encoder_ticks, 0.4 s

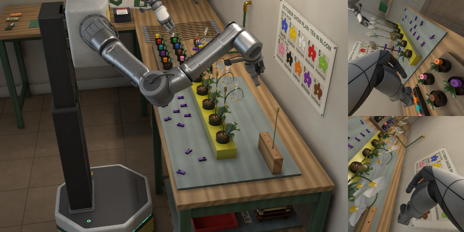R joints 40 67 -6 88 96 -87 -61, 665 -483 353, 32 -6 -95, 25 97 3, 18, tips 16 27 122, 17 75 123, 7 47 80, -11 44 71. L joints 22 109 -47 138 103 -15 -66, 462 377 221, 50 4 -87, -8 100 0, 13, tips 16 -30 123, 18 -71 124, 7 -47 80, -11 -44 71. Torso joints 813. Base. Camera 133 -1901 1163, 12 83 -54, 99 -16 -2
2506,2806,1982,3047,3146,1061,1353,18,16,27,122,17,75,123,7,47,80,-11,44,71,2301,3286,1513,3623,3220,1882,1293,13,16,-30,123,18,-71,124,7,-47,80,-11,-44,71,813,0,0,2048

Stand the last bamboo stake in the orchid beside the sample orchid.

2619,2753,1922,2741,3094,1034,1124,18,16,27,122,17,75,123,7,48,79,-11,44,71,2301,3287,1513,3623,3221,1883,1292,12,16,-30,123,18,-71,124,7,-46,80,-11,-44,71,813,0,0,2048
